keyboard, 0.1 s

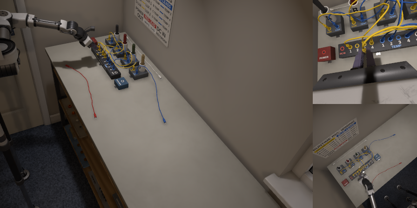R -282 1089 1623, 55 77 33, 52 0 -85, 10. Base. Camera 2047, 7 69 72, 99 -10 0

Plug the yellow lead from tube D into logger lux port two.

> d8 f5 w12 x10
